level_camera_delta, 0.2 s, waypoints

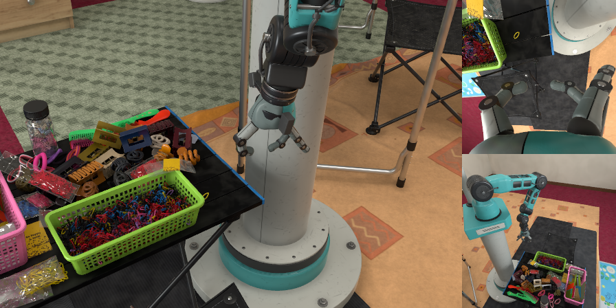R 63 578 751, -17 98 5, 89 13 44, 32, tips 0 -24 108, 19 85 110, 0 22 109, -19 85 110. Camera 714, 1 61 79, 100 -2 0

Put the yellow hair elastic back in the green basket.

R479505516510470508501t500500500i500501499m500500500r500501499
